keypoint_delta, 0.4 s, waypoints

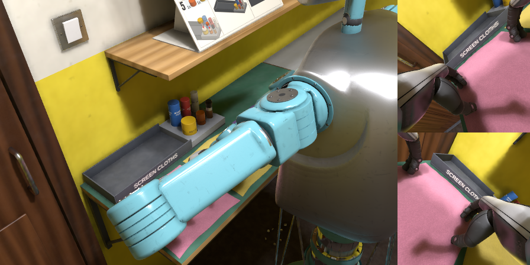R -61 797 820, -5 100 -3, -74 -1 67, 50, tips 15 14 125, 21 79 126, 4 79 126. L -192 797 679, 2 100 5, 74 2 -67, 50, tips 15 -14 125, 21 -79 125, 4 -79 125. Base. Camera 813, -5 60 80, 100 9 0

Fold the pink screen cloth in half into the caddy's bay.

R499503500497500504504500498t501504500i500498500m501499500 L500502500497500503503500497t500497500i500502500m500501500 B500500500
